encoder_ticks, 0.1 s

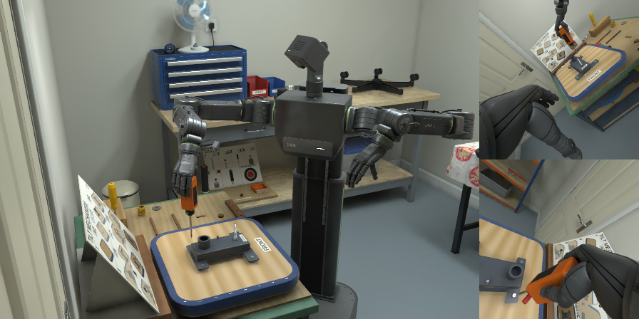R joints 102 53 -97 93 76 -60 29, 615 -249 286, 3 -7 -100, 97 25 2, 34, tips 21 12 103, 17 60 106, 2 58 105, -11 55 101, -23 55 91. L joints 125 79 -108 123 104 -63 0, 431 251 330, 0 0 -100, -71 70 0, 81, tips 13 10 103, 18 -89 104, 3 -90 105, -11 -90 102, -24 -88 86. Torso joints 729. Base. Camera 1722 402 890, -86 -37 -36, -39 92 -1
3207,2652,946,3111,2908,1365,2383,34,21,12,103,17,60,106,2,58,105,-11,55,101,-23,55,91,3466,2952,823,3453,3236,1327,2045,81,13,10,103,18,-89,104,3,-90,105,-11,-90,102,-24,-88,86,729,0,0,2048

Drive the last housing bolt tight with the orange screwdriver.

3198,2648,944,3107,2901,1374,2386,19,21,68,70,17,26,90,4,43,98,-10,50,99,-23,55,91,3466,2952,823,3453,3236,1327,2045,81,13,10,103,18,-89,104,3,-90,105,-11,-90,102,-24,-88,86,729,0,0,2048
